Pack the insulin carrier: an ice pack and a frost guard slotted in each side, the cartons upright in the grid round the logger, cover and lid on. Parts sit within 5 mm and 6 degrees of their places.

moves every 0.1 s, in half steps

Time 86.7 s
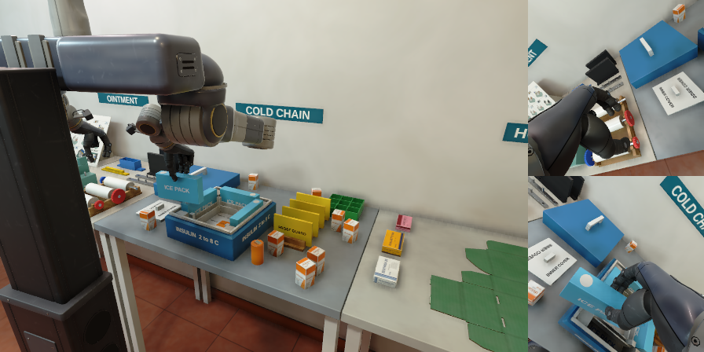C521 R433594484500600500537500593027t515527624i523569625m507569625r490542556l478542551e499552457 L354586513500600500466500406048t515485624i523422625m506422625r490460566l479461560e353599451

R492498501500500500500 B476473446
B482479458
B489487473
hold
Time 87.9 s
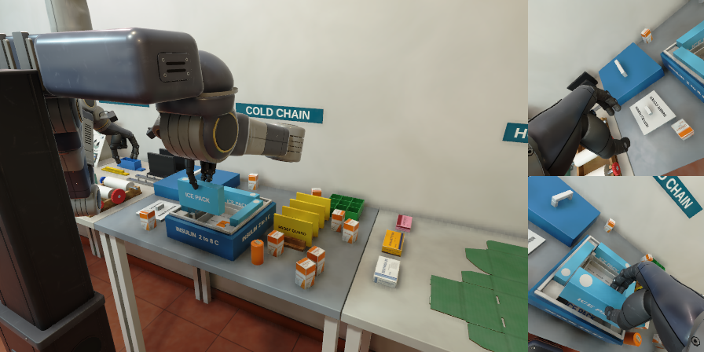C521 R450594470500600500549500587027t515527624i524569625m507569625r490543556l478542551e513552433 L376586509501600500454500411048t515485624i523422625m506422625r490460566l479461560e368599447

hold
R503506496504500503500
R507516493507500507500
R510524489509500510500
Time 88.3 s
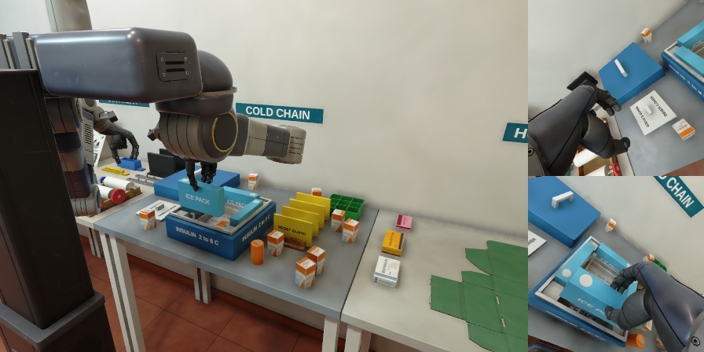C521 R450596470498600502549500587027t515527624i524569625m507569625r490543556l478542551e515553432 L376586510501600500454500411048t515485624i523422625m506422625r490460566l479461560e368599447

R510528489508500511500
R507530493506500511500
R505528495505500509500e518516477
R503526496e508510487
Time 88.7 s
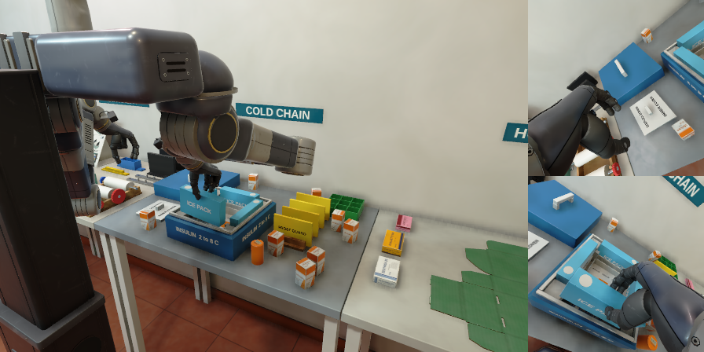C521 R452604469490599507549499587027t515527624i524569625m507569625r490543556l478542551e520558426 L376586509501600500454500411048t515485624i523422625m506422625r490460566l479461560e368599447

R501520494e503508492
R506510491e506504491
R512504490e510500489
R507508493498500498500e505500497
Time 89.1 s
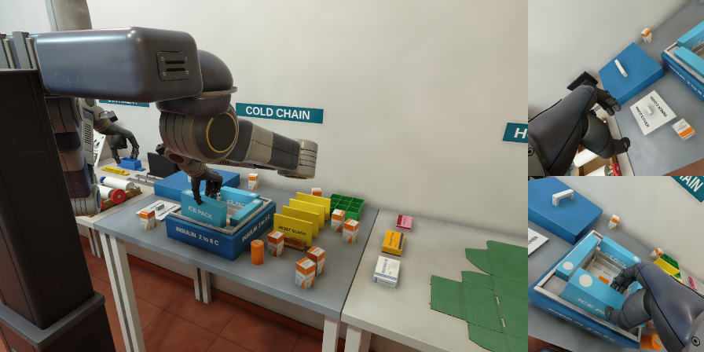C521 R453607468490599507549499587027t515527624i524569625m507569625r490543556l478542551e521560424 L376586510501600500454500411048t515485624i523422625m506422625r490460566l479461560e368599447

R498514498494500497500e491502507
R491518505491500492500e479500519
R487518508490500488500
R487518504494500489500
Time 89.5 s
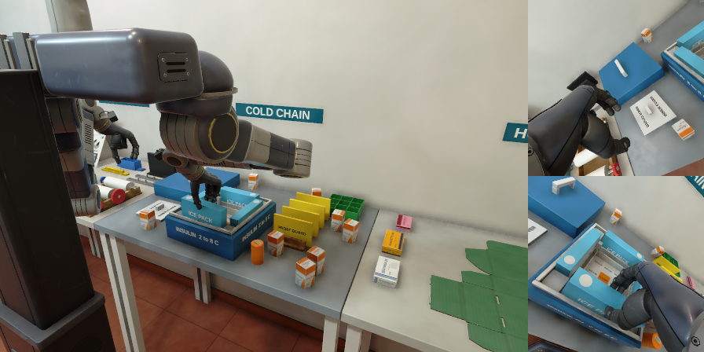C521 R451612469496600501549502587027t516527624i524569625m507569625r490543556l478542551e517560427 L376586510501600500454500411048t515485624i523422625m506422625r490460566l479461560e368599448

R492520501499500492500
R496528497501500494500
R501534496503500496500
R501530494
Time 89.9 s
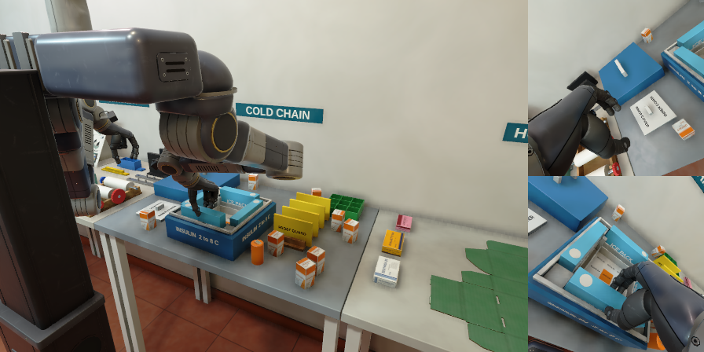C521 R450619469501600500549499587027t516527624i524569625m507569625r490543556l478542551e513563428 L376586509501600500454500411048t515485624i523422625m506422625r490460566l479461560e368599448

R501518496502500500500e498504498
R500506498e500496502
hold
hold
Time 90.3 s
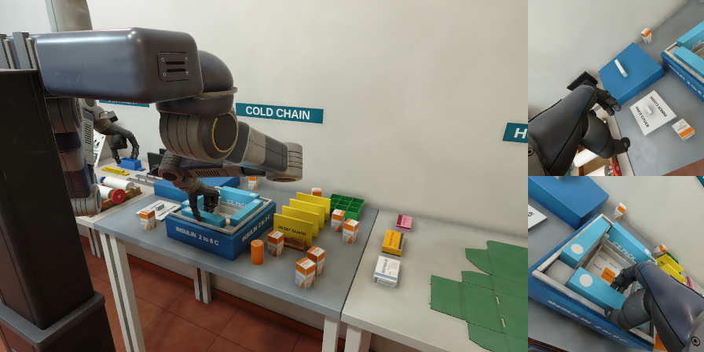C521 R450622469501600501549499587027t516527624i524569625m507569625r490543556l478542551e513563428 L376586510501600500454500411048t515485624i523422625m506422625r490460566l479461560e368599447

R501496496
R501500496t502524492i498488496m499488495
R501502496t501508498i499496499m500496499
R501502496t500499500i500501500m500501500
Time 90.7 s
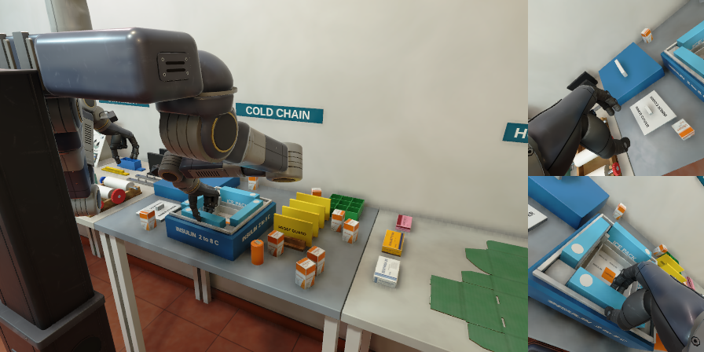C521 R450622469500600501549499587028t516527624i523570625m506570625r490543556l478542551e513563428 L376586509501600500454500411048t515485624i523422625m506422625r490460566l479461560e368599447

Rt500498500i501502500m500502500
R501500496t500496500i500503500m500503500
R501484496t500495500i500503500m500503500
R506466499t500493500i500504500m500504500r500499502l500499501
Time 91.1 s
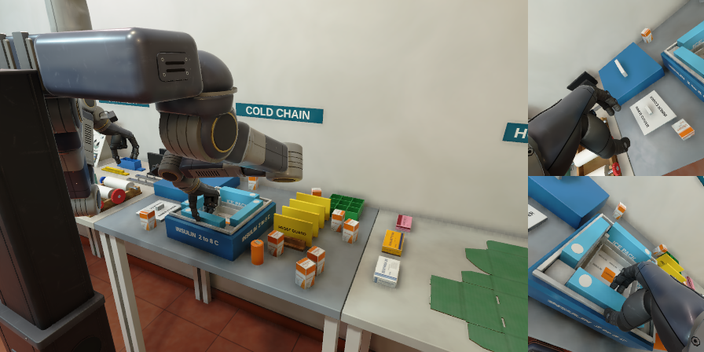C521 R450621469500600501549499587035t516523624i524573626m507573625r490543556l478542551e513563428 L376586509501600500454500411048t515485624i523422625m506422625r490460566l479461560e368599447

R534456503t500495500i500501500m500501500r500500504l501498505
R564454506t500499501i500499500m500498500r500499504l500499503e557466475
R588470510i500498500m500498500r500497504l501498504e572464457
R601488514500498500500t500503500i500497500m500497500r500498506l501499505e577470440
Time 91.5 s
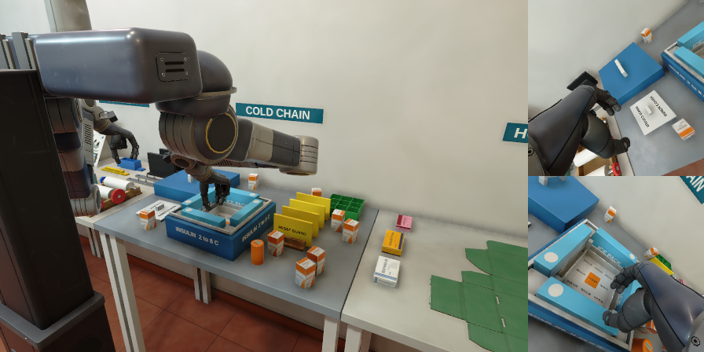C521 R462612471500600501549499587039t516519625i524574626m507573625r490541561l478540555e524557423 L376586509501600500454500411048t515485624i523422625m506422625r490460566l479461560e368599447

R607496515t500505499i500497499l501499504e572474429
R607498515t499503500i500497500m500497500l500500503e564472427
R607500515t500505499i500497499m500498499l500500501e554474428
R607500515500500500500t500501500i500498500m500497500e546474430
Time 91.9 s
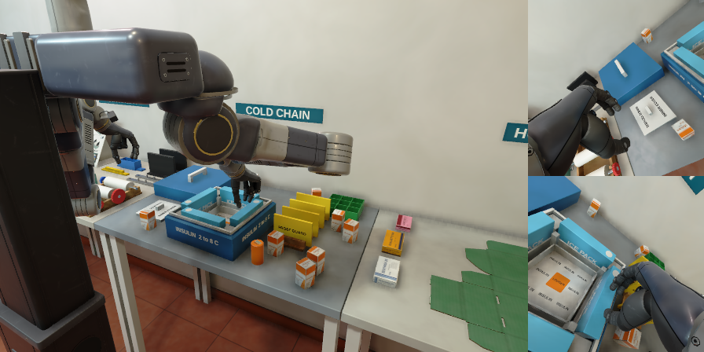C521 R486612475500600501548499588031t515524624i524570625m507570625r490540566l478539560e538551407 L376586509501600500454500411048t515485624i523422625m506422625r490460566l479461560e368599447

R605498515500498500500t500503500m500498500e537474435
R605498515t500507499i499497500m500496499r500500498l501501498e530474442
R607498515t500499500i500501500m500499500r500500501l501500500e522476449
R605498517500500500500t500505499i500497499m500497499r500500499l500500499e517480456
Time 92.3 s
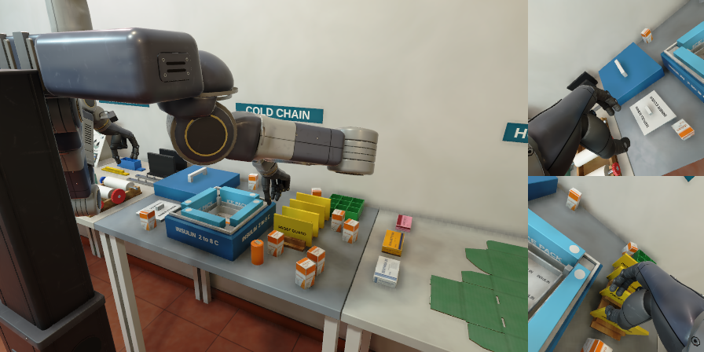C521 R510612479500600500547500588024t515529623i523568625m507567624r490540565l479539559e545545393 L376586509501600500454500411048t515485624i523422625m506422625r490460566l479461560e368599447

R599498516t500499501i500498501m500499501r500500501l500500501e514482464
R591500513t500502500i500499500e510482473
R567504509500500500500t500507498i499497499m500497499r500500498l500500499e505494485
R542508505t500501500i500499500m500499500r500500501l501500500e501500494
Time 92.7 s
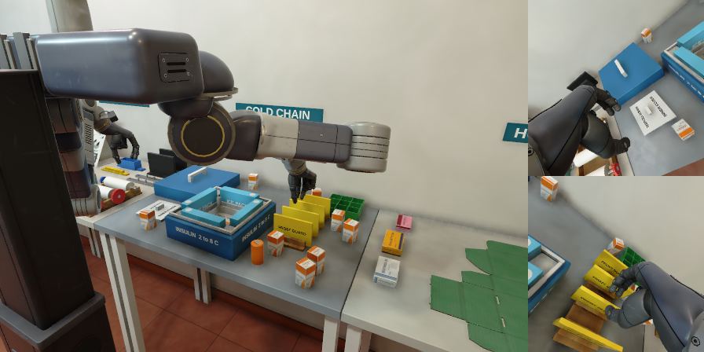C521 R529613482500600500547500588020t515530623i523566625m507565625r490540565l479539559e547542387 L376586509501600500454500411048t515485624i523422625m506422625r490460566l479461560e368599448

R518506503t500506499i500496500m500497499r500500499l500500499
Rt500496502i501500501m500501501r500500502l500500501
Rr500500501
hold
